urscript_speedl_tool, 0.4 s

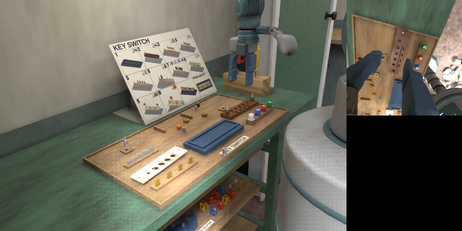R 236 322 994, 3 100 -1, 69 -3 -72, 53. Camera 442, -2 40 92, 100 6 0

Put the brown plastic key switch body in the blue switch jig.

speedl(in_tool([-0.001, -0.002, 0.083, 0.00, 0.00, 0.00]), a=5)
rq_move(105)
